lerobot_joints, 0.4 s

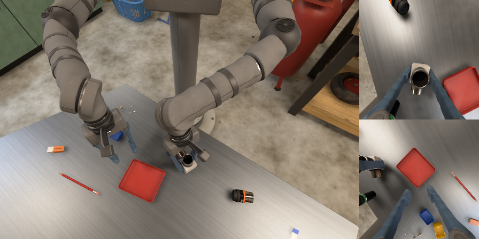R joints 76 17 -71 64 -141 105 -32, 686 -89 105, 13 12 -98, 67 -74 0, 47. L joints 81 16 -95 66 -137 97 -114, 664 108 32, 16 14 -98, 67 -74 0, 43. Camera 857 132 662, -49 -11 -87, -16 99 -3
{"right_j1.pos": 76.4, "right_j2.pos": 17.5, "right_j3.pos": -71.4, "right_j4.pos": 63.6, "right_j5.pos": -141.2, "right_j6.pos": 104.7, "right_j7.pos": -32.2, "right_grip.pos": 38, "left_j1.pos": 81.1, "left_j2.pos": 15.5, "left_j3.pos": -95.1, "left_j4.pos": 66.3, "left_j5.pos": -136.7, "left_j6.pos": 96.8, "left_j7.pos": -113.8, "left_grip.pos": 35}

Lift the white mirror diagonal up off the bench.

{"right_j1.pos": 76.4, "right_j2.pos": 17.5, "right_j3.pos": -71.4, "right_j4.pos": 63.6, "right_j5.pos": -141.2, "right_j6.pos": 104.7, "right_j7.pos": -32.2, "right_grip.pos": 38, "left_j1.pos": 80.8, "left_j2.pos": 15.4, "left_j3.pos": -95.0, "left_j4.pos": 65.7, "left_j5.pos": -136.3, "left_j6.pos": 96.4, "left_j7.pos": -114.2, "left_grip.pos": 50}
